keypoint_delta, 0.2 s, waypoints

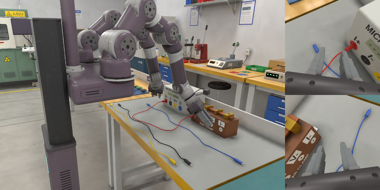R 322 428 943, 61 75 -24, -38 1 -92, 36. L 96 430 1387, 8 71 70, 97 11 -22, 36. Base. Camera 526, 0 30 96, 100 0 0

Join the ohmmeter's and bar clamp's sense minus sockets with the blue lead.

R522505460498500470482499478 L500503499482501508479505490 B500500500
